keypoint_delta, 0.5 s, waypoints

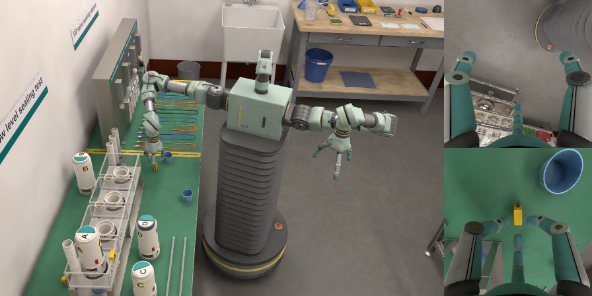R -289 1384 1573, 0 100 0, 90 0 -43, 34, tips 0 -25 147, 22 13 147, -22 13 146. L 506 1058 1233, 0 100 0, -81 0 58, 142, tips 0 82 147, 71 -41 147, -71 -41 147. Base. Camera 1447, 3 63 78, 100 -5 0

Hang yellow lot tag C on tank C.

R500523500497500501505500498t500500500i500500500m500500500 L500500500500500500500500500 B500500500
